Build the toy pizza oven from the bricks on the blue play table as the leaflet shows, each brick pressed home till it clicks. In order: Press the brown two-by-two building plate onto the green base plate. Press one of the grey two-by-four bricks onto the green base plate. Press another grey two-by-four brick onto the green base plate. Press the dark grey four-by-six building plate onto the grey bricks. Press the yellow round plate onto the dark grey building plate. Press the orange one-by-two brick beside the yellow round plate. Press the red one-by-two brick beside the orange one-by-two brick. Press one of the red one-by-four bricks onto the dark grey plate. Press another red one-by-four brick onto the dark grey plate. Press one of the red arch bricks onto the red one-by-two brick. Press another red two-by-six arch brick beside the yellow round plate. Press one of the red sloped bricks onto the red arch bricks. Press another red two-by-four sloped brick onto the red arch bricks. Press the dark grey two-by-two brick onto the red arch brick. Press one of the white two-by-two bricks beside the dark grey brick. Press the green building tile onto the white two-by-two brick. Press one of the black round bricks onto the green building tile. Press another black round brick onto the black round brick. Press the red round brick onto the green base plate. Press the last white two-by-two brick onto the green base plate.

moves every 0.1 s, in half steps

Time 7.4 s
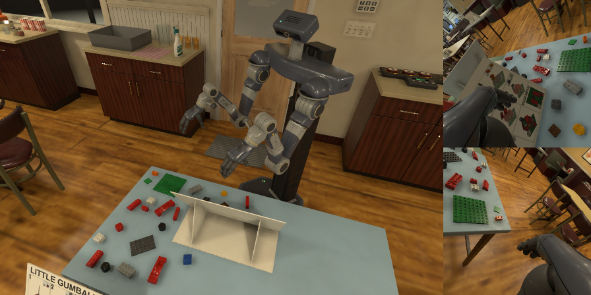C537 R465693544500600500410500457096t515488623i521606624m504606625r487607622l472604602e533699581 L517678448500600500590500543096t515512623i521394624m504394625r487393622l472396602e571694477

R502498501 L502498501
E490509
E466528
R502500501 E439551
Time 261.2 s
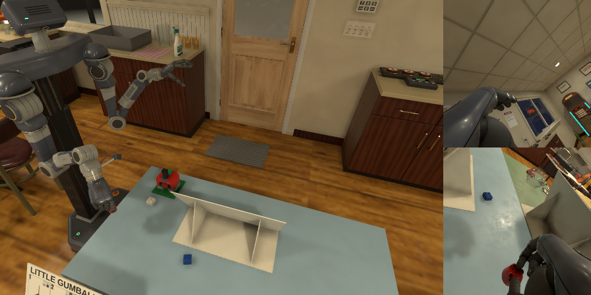C537 R393700414500600500555500417008t518531607i518562608m507545564r490543557l478541552e318690462 L458626570592537492463593503096t515512623i521394624m504394625r487393622l472396602e355690560

R499464498t500506497
Rt500503498i501496498r500500499
R498496501m500500501r500499500
Rr500499501l501499501
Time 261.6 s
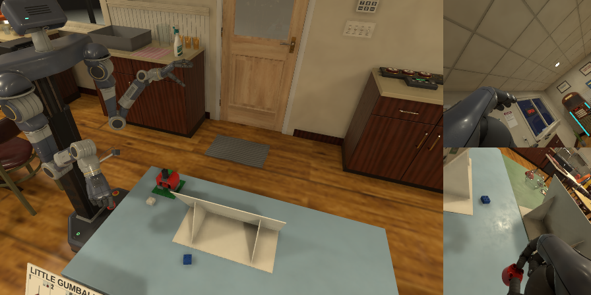C537 R393696414500600500555500417008t518531607i518562608m507545563r490543556l478542551e321690461 L458626570592537492463593503096t515512623i521394624m504394625r487393622l472396602e355690560

Rm500500502
Rr500500501 B500501499
B501503496
B501507492
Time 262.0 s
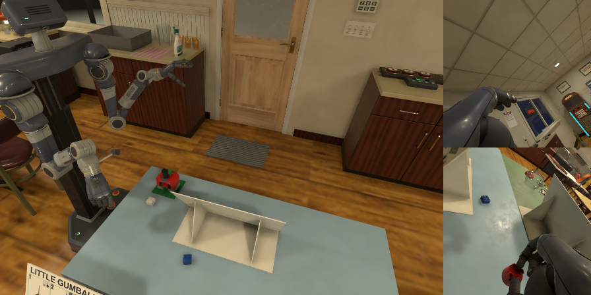C537 R393696414500600500555500416008t518531607i518562608m507545565r490542557l479541552e321690462 L458625570592537492463593504096t515512623i521394624m504394625r487393622l472396602e356690560

B502511489
B503515485
B504518481
B504522477
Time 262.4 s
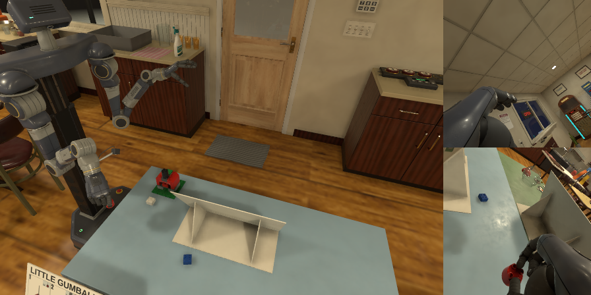C537 R392696416500600500551500414008t518531607i518562608m507545565r490542557l479541552e322690467 L464626569592537488463593505096t515512623i521394624m504394625r487393622l472396602e361690564

B505525473
B506528469
B507532466
B508535463
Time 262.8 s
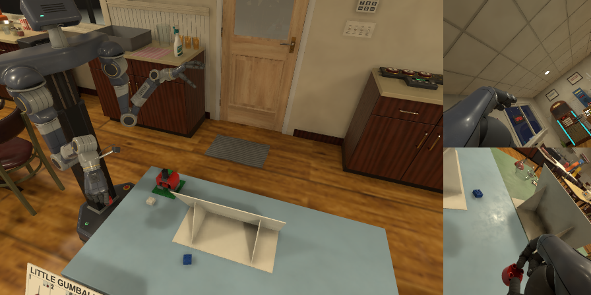C537 R388696419500600500543500410008t518531607i518562608m507545565r490542557l479541552e324690477 L474625565590537479464593509096t515512623i521394624m504394625r487393622l472396602e372690570

B509538459
B510541456
B510545453
B511547450
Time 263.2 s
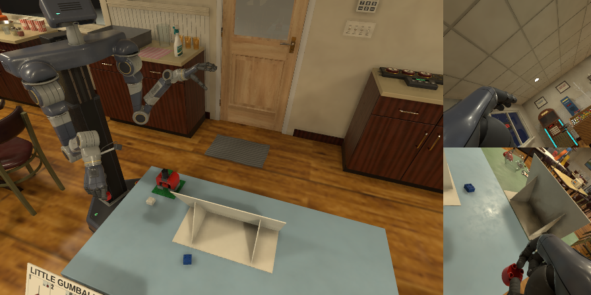C537 R386696425500600500532500405008t518531607i518562608m507545565r490542557l479541552e329690491 L488626560587537469465593513096t515512623i521394624m504394625r487393622l472396602e389690577

B512550447
B512552444
R500500500 B513555441
B514557439
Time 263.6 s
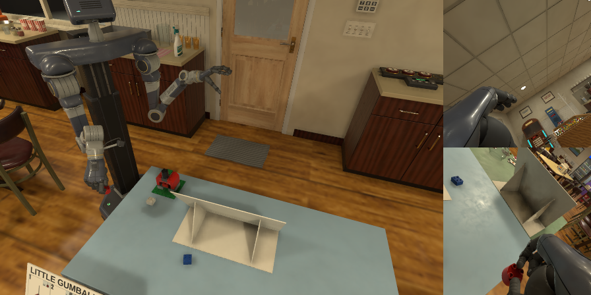C537 R382696434500600500513500401008t518531607i518562608m507545565r490542557l479541552e337690509 L508626547580537453468593519096t515512623i521394624m504394625r487393622l472396602e411690583

B515559436
B515561434
B516563432
B517565430
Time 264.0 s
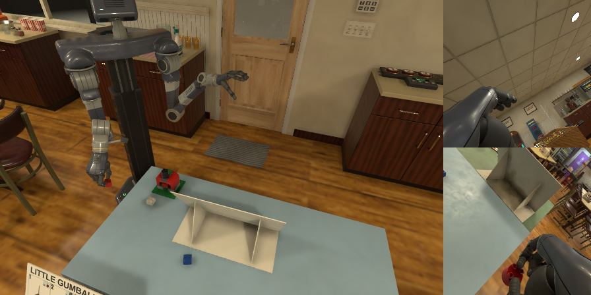C537 R380696443500600500496500400008t518531607i518562608m507545565r490542557l479541552e351690527 L524626533570537439472593525096t515512623i521394624m504394625r487393622l472396602e439690584

B517567429
B517568427
B518569426
B518570425
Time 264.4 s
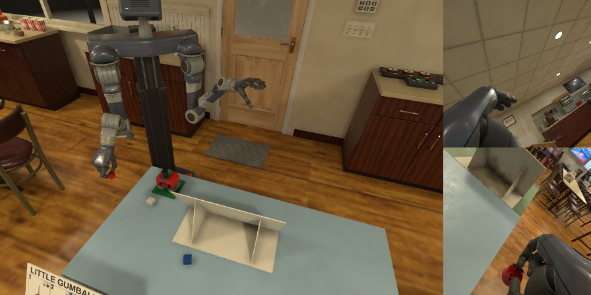C537 R380696455500600500474500404008t518531607i518562608m507545565r490542557l479541552e371690543 L541626511555537425478593530096t515512623i521394624m504394625r487393622l472396602e469690580

B518570424
B519571423
B519572422
B519573422
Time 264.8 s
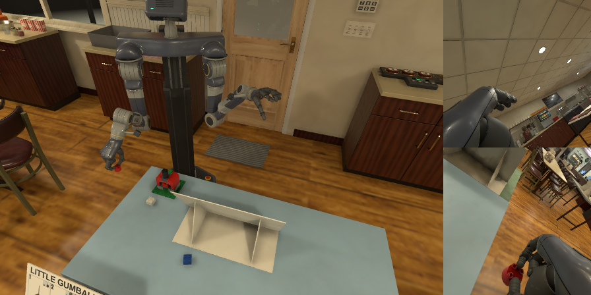C537 R384696469500600500449500414008t518531607i518562608m507545565r490542557l479541552e395690555 L553626480533537413487593535096t515512623i521394624m504394625r487393622l472396602e499690567

B519573422
B519572422
B519572422
B519572422
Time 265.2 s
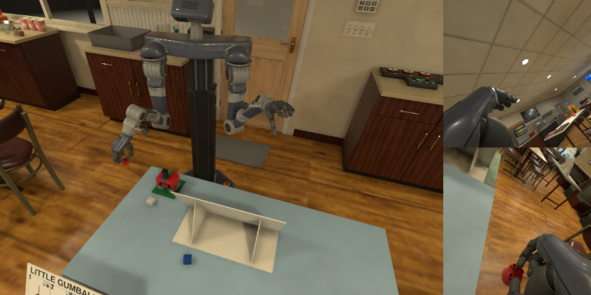C537 R390696480500600500430500429008t518531607i518562608m507545565r490542557l479541552e421690561 L557626450512537408495593537096t515512623i521394624m504394625r487393622l472396602e525690548

B518571423
B518570424
B518569425
B518568427
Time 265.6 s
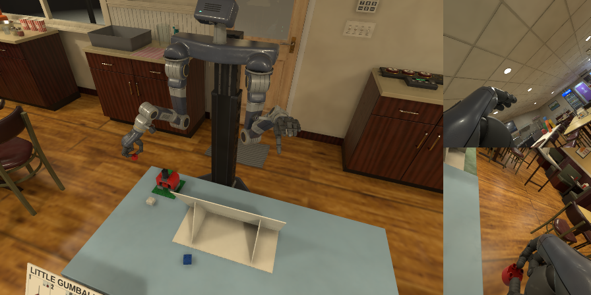C537 R399696489500600500415500447008t518531607i518562608m507545565r490542557l479541552e448690560 L554626421490537408504593537096t515512623i521394624m504394625r487393622l472396602e546690523

B517567428
B517566429
B516564431
B515562433
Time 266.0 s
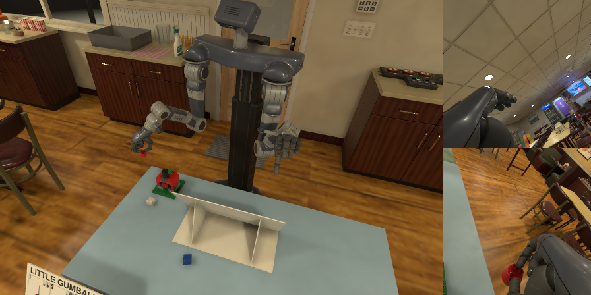C537 R408696495500600500406500467008t518531607i518562608m507545565r490542557l479541552e472690554 L545626395470538412512593535096t515512623i521394624m504394625r487393622l472396602e559690497

B515561435
B515559438
B514556440
B513553442
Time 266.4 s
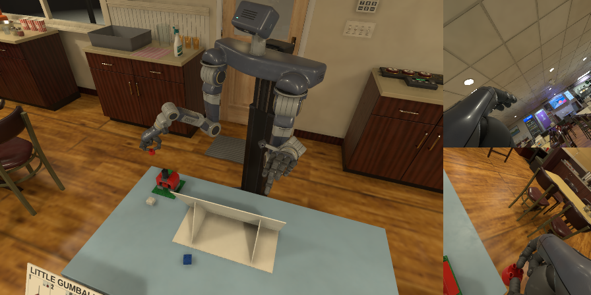C537 R417696499500600500401500484008t518531607i518562608m507545565r490542557l479541552e492690545 L534626376455538419518593533096t515512623i521394624m504394625r487393622l472396602e566690471

B512551445
B511549448
B510546451
B510543454
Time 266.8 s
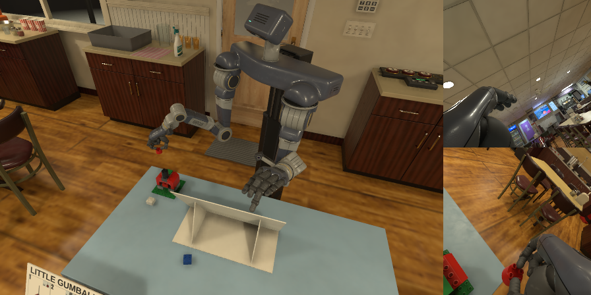C537 R426696501500600500400500502008t518531607i518562608m507545565r490542557l479541552e506690534 L519626359441538429524593529096t515512623i521394624m504394625r487393622l472396602e568690449

B509540458
B508536461
B508533464
B507530467
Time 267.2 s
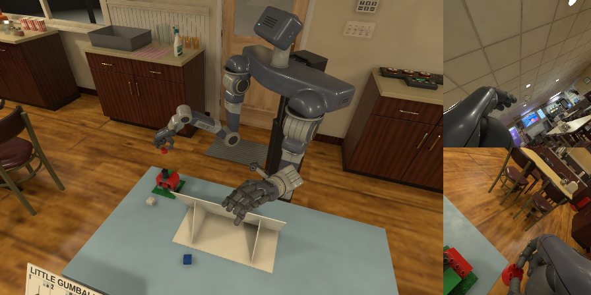C537 R433696501500600500401500514008t518531607i518562608m507545565r490542557l479541552e516690524 L507626349433538436527593526096t515512623i521394624m504394625r487393622l472396602e567690433

B506527471
B505524475
B504520479
B503516483
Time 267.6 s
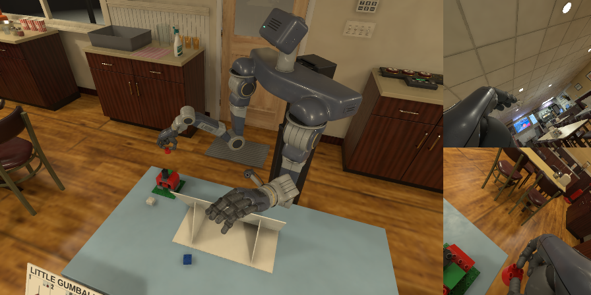C537 R437696501500600500403500522008t518531607i518562608m507545565r490542557l479541552e522690517 L499626343428538442529593523096t515512623i521394624m504394625r487393622l472396602e566690422

B502513486
B502509490
B501505494
hold
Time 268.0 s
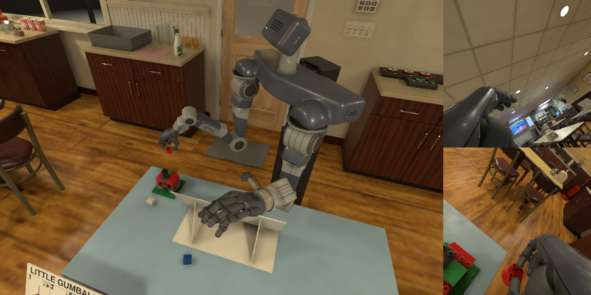C537 R438696501500600500403500525008t518531607i518562608m507545565r490542557l479541552e524690514 L495626341426538444530593522096t515512623i521394624m504394625r487393622l472396602e565690418

hold
hold
hold
hold
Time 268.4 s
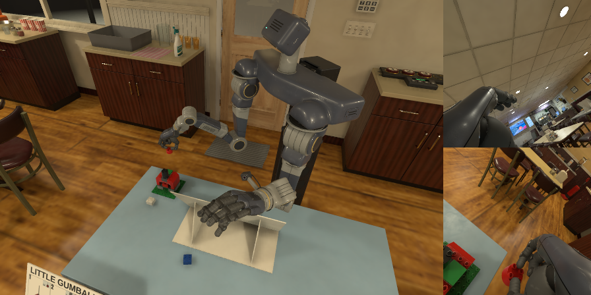C537 R438696502500600500403500525008t518531607i518562608m507545565r490542557l479541552e524690514 L495626342426537444530593522096t515512623i521394624m504394625r487393622l472396602e565690418

R497492493
R490492486
R481522478500502500500
R474556473500504500500
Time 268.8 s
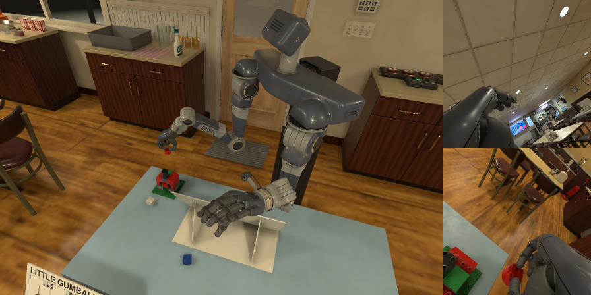C537 R437696499500600500403500526008t518531607i518562608m507545565r490542557l479541552e522690513 L495626342426537444530593522096t515512623i521394624m504394625r487393622l472396602e565690418

R478576474500504502500t501504499
R483582479500504502500
R492580488t501504498i501495497m500500499
R497570495498504502500t501505497i501494497r500500499l500501499
